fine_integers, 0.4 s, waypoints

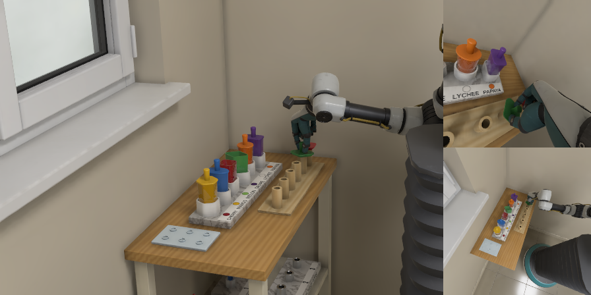R 409 -466 88, 0 0 -100, 52 -85 0, 9, tips 15 30 125, 15 63 126, 6 43 74, -10 40 66, -21 39 59. Base. Camera 302 1498 809, 16 -93 -34, -99 -16 -5
40915,-46561,8807,30239,8463,-24,851,1510,2977,12462,1512,6320,12592,641,4336,7436,-985,4038,6578,-2100,3887,5939,0,0,0

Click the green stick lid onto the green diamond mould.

40920,-46560,8818,30239,8461,-25,0,1513,3405,12376,1569,5584,12528,629,4321,7371,-990,4042,6584,-2068,3888,5946,18,1,2
